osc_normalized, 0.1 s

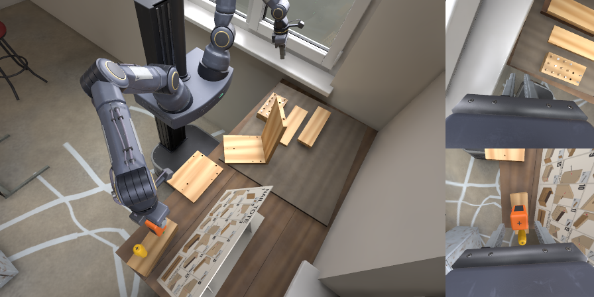R 417 -602 252, 0 0 -100, 99 15 0, 64. L 310 385 215, 32 12 -94, 34 -94 0, 18. Base. Camera 653 -681 970, -26 47 -84, 79 60 9

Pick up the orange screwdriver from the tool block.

[-0.003, 0.005, -0.090, 0.000, 0.000, 0.000, -0.16, 0.000, 0.000, 0.000, 0.000, 0.000, 0.000, 0.67, 0.000, 0.000, 0.000]
